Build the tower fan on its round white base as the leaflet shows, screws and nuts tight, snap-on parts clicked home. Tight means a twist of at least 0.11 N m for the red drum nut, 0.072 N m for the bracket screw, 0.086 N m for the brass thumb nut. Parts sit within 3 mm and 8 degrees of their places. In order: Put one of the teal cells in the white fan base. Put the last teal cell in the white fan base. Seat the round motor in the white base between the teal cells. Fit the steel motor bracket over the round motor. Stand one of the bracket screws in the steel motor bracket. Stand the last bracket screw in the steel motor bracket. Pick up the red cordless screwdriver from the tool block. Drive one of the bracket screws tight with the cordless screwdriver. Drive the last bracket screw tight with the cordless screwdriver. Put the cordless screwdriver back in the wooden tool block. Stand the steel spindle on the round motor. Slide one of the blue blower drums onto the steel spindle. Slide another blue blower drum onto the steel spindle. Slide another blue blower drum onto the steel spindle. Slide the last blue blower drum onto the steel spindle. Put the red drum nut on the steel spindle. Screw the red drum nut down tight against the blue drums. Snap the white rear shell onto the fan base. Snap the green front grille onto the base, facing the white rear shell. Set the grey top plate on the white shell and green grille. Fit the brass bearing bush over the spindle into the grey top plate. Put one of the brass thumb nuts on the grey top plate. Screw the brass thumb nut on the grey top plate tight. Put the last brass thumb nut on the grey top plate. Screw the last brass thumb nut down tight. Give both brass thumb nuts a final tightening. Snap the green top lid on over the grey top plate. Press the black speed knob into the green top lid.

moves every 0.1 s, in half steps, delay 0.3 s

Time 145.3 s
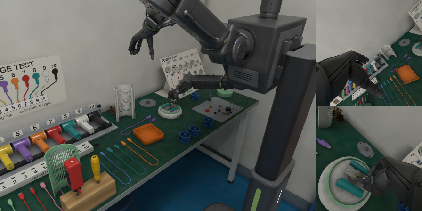C529 R533684587499600500434500575000t515530591i516546592m506536557r492534551l482534546e617622541 L492577490500600500569500428081t513510603i518411604m503410605r489410602l476412586e507512400

hold
R502500502
R500498502
R498498500
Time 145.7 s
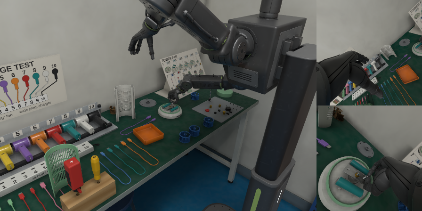C529 R533684587499600500434500575000t515530591i516546592m506536557r492534551l482534546e617622541 L492577490500600500569500428081t513510603i518411604m503410605r489410602l476412586e507512400

hold
R500498496
hold
R504498498
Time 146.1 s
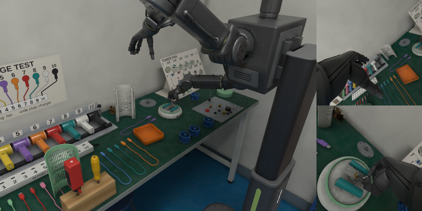C529 R533684588499600500434500575000t515530591i516546592m506536557r492534551l482534546e617622542 L492577490500600500569500428081t513510603i518411604m503410605r489410602l476412586e507512400

hold
hold
hold
hold
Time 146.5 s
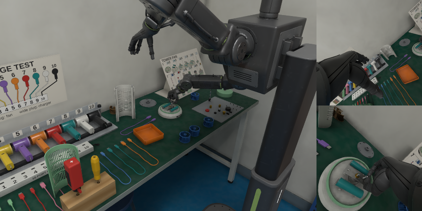C529 R533683587499600500434500575000t515530591i516546592m506536557r492534551l482534546e617622541 L492577490500600500569500428081t513510603i518411604m503410605r489410602l476412586e507512400

R504496500
R506496501
R508498501
R508500501
R506502501
hold
